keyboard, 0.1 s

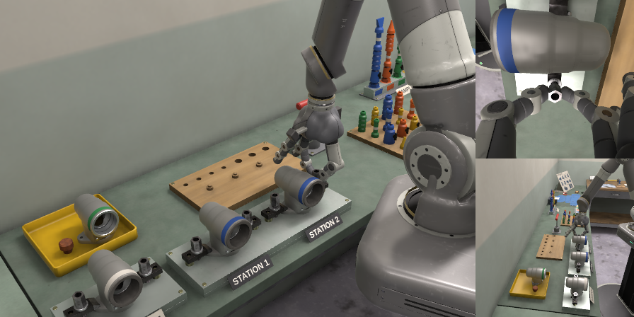R 159 656 1047, -2 100 3, -63 -3 78, 13, tips 0 -19 175, 30 106 172, 0 17 178, -30 102 174. Camera 1567, -2 50 86, 100 5 0

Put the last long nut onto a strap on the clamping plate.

> d1 f1 x12
